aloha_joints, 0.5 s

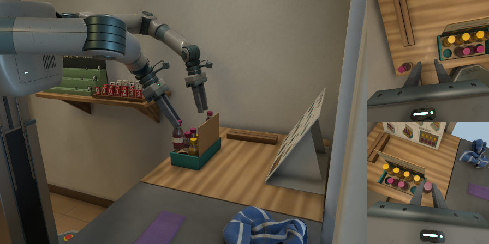R joints 89 -8 -109 101 -126 83 -67, 552 175 197, 53 4 -84, 8 -100 0, 27. L joints 99 73 -122 105 80 -55 26, 561 496 157, 22 -4 -98, -15 -99 1, 43. Torso joints 774. Base. Camera 941 -837 561, -32 89 -32, 94 33 -4
[1.725, 1.273, -2.124, 1.838, 1.400, -0.964, 0.462, 0.34, 1.557, -0.140, -1.895, 1.767, -2.200, 1.448, -1.173, 0.21, 0.774, 0.000, 0.000, 0.000]

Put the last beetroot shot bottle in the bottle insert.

[1.700, 1.299, -2.088, 1.540, 1.604, -1.037, 0.074, 0.36, 1.508, -0.291, -1.900, 1.586, -2.189, 1.446, -1.180, 0.19, 0.775, 0.000, 0.000, 0.000]
